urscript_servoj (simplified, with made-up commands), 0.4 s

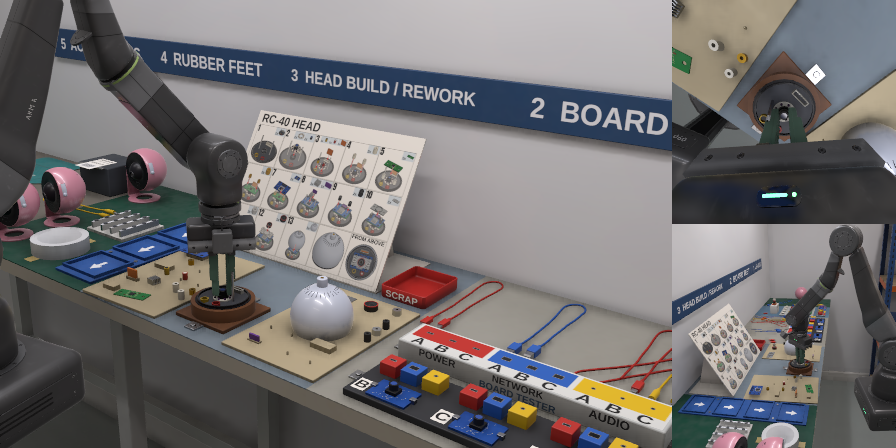R joints 24 34 104 0 41 -63, 398 -226 50, -1 0 -100, 62 -78 0, 13. Torso joints 435. Base. Camera -630 -959 596, 84 43 -33, 45 -89 1
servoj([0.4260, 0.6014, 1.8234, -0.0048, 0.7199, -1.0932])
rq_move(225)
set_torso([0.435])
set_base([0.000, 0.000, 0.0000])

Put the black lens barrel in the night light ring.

servoj([0.4271, 0.6026, 1.8229, -0.0044, 0.7204, -1.0944])
rq_move(191)
